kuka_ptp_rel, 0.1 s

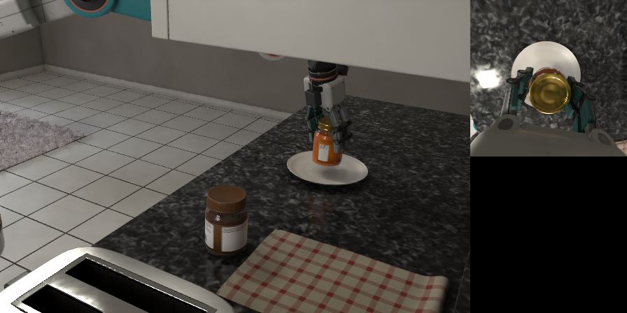R joints 11 72 104 8 77 146, 948 -148 100, 24 9 -97, 36 -93 0, 69. Torso joints 215. Camera 438 -1158 533, 24 88 -40, 97 -25 2

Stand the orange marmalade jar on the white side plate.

PTP_REL {A1 0.00, A2 0.34, A3 0.33, A4 0.00, A5 0.01, A6 0.00}
GRIP(59.4)
